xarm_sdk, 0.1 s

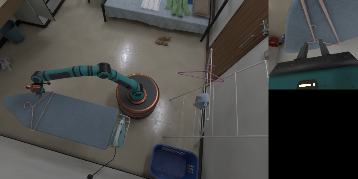R 496 -860 960, 50 -24 -83, 43 90 0, 37. Camera 750 101 2223, -39 -8 -92, -25 97 2
arm.set_servo_cartesian([496.0, -859.5, 959.7, -179.9, 33.9, 154.7])
arm.set_gripper_position(290)

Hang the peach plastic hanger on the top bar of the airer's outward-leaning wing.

arm.set_servo_cartesian([522.9, -872.1, 922.5, -179.9, 33.9, 154.7])
